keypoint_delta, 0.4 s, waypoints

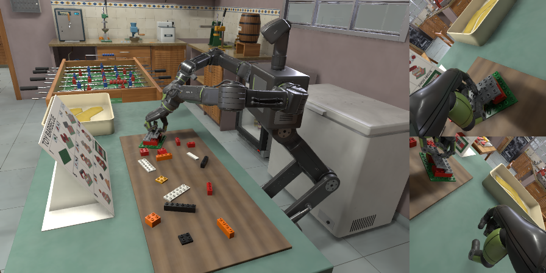R -158 495 1444, 0 100 0, -86 0 -51, 13, tips 17 27 107, 17 67 108, 6 43 74, -10 40 67, -22 39 60. L -197 526 1162, 0 100 1, 100 0 -10, 8, tips 17 -31 107, 18 -62 108, 6 -45 63, -10 -43 56, -22 -42 51. Base. Camera 581, 2 42 91, 100 -4 0

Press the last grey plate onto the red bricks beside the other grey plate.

R500500500496500498503500502t500500500i499500500m500500500r500500500l501500500 L501506502493500501508500500t501490495i502509495m500500501r500500500l500500501 B500500500
